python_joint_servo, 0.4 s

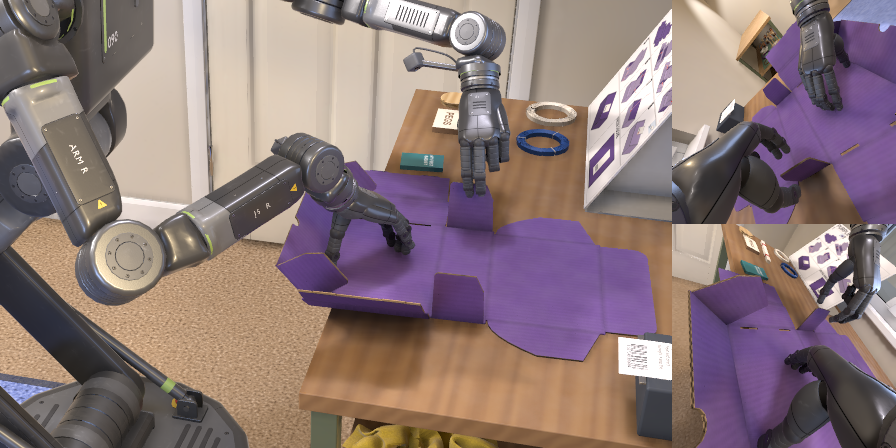R joints 36 24 -53 102 36 -63 8, 461 -15 775, 1 3 -100, 67 74 3, 96, tips 15 -11 123, 21 106 124, 4 106 125, -12 107 122, -28 103 103. L joints 67 28 -63 62 92 -64 -64, 609 124 849, 14 0 -99, -11 99 -2, 45, tips 15 -18 125, 24 -77 125, 6 -77 125, -10 -40 66, -22 -39 60. Torso joints 290. Base. Camera 705 -1428 1662, -17 85 -50, 98 21 2
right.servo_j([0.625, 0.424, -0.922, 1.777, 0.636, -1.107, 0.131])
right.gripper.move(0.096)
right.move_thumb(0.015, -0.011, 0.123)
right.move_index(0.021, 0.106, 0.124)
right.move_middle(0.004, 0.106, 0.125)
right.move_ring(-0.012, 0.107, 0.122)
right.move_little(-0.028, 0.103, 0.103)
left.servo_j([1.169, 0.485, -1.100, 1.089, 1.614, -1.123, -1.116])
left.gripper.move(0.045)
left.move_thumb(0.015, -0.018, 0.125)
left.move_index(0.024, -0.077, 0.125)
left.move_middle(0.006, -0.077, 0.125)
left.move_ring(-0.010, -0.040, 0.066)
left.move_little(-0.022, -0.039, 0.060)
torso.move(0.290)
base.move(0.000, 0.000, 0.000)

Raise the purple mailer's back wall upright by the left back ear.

right.servo_j([0.623, 0.421, -0.931, 1.755, 0.643, -1.116, 0.126])
right.gripper.move(0.087)
right.move_thumb(0.015, -0.008, 0.123)
right.move_middle(0.005, 0.096, 0.128)
right.move_ring(-0.013, 0.108, 0.121)
right.move_little(-0.028, 0.105, 0.102)
left.servo_j([1.139, 0.453, -1.096, 1.022, 1.609, -1.097, -1.172])
left.gripper.move(0.035)
left.move_thumb(0.015, -0.022, 0.124)
left.move_index(0.024, -0.073, 0.125)
left.move_middle(0.006, -0.072, 0.125)
left.move_little(-0.021, -0.039, 0.060)
